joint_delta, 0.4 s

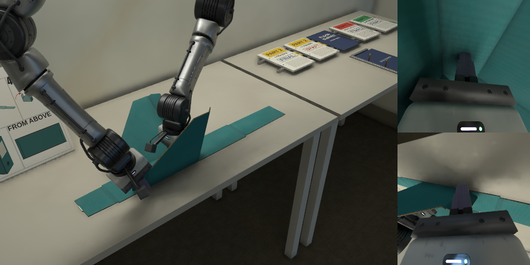R joints -27 35 -31 80 64 -29 2, 105 -266 52, 9 46 -88, -16 -87 -47, 0. L joints -6 -8 -72 48 -10 -54 -23, 62 -89 15, 0 0 -100, -98 18 0, 0. Torso joints 660. Base. Camera 745 -829 781, -52 65 -56, 78 63 0

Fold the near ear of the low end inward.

R470490503522459513526501 L503492500471498520504501 T499
